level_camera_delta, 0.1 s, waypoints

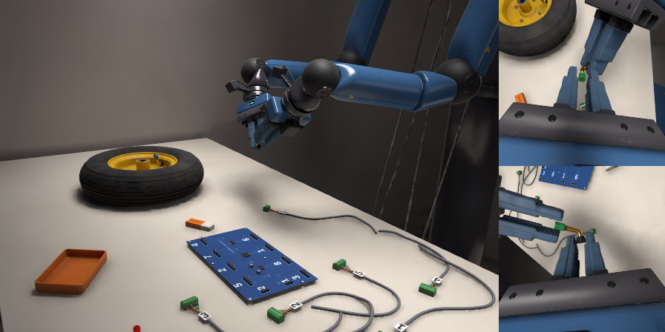R 32 275 1084, 6 70 -71, -82 44 36, 14. L 39 247 1044, -47 68 57, 86 19 48, 17. Base. Camera 1222, 1 29 96, 100 -2 0

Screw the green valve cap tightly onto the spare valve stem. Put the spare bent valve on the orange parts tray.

R500500501500500500486 L500500499514479482500 B500500500
